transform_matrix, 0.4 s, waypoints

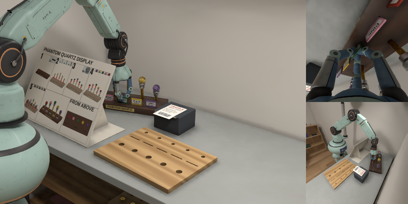R 567 86 49, 8 -4 -100, 93 36 6, 0, tips 0 -9 145, 5 4 145, -4 3 145. Base. Camera -584 -999 683, 72 58 -38, 63 -78 1
matrix: -0.359 0.930 0.080 0.567 0.931 0.363 -0.041 0.086 -0.067 0.060 -0.996 0.049; gripper: 0.000; thumb: 0.000 -0.009 0.145; index: 0.005 0.004 0.145; middle: -0.004 0.003 0.145
base: 0.000 0.000 0.000

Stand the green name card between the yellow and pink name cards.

matrix: -0.357 0.931 0.079 0.567 0.932 0.361 -0.043 0.086 -0.068 0.058 -0.996 0.049; gripper: 0.005; thumb: 0.000 -0.014 0.146; index: 0.009 0.006 0.146; middle: -0.008 0.005 0.146
